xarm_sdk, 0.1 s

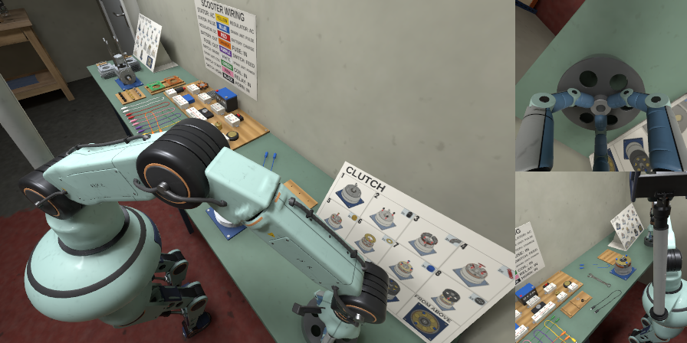R 317 -537 63, 0 0 -100, 94 34 0, 21, tips 0 -19 132, 16 9 132, -17 9 132. Base. Camera 109 -535 736, 41 55 -73, 79 -61 -2
arm.set_servo_cartesian([317.2, -536.9, 62.8, 179.8, -0.2, 109.9])
arm.set_gripper_position(128)
arm.move_thumb(0.0, -19.4, 131.5)
arm.move_index(15.5, 8.8, 131.8)
arm.move_middle(-16.6, 9.1, 132.2)
base.move(0.0, 0.0, 0.0)

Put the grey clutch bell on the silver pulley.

arm.set_servo_cartesian([318.1, -512.7, 85.8, 179.8, -0.2, 108.9])
arm.set_gripper_position(41)
arm.move_thumb(0.0, -5.4, 122.6)
arm.move_index(-4.5, -2.2, 115.8)
arm.move_middle(4.4, -1.9, 115.3)
base.move(-0.1, 0.0, 0.0)
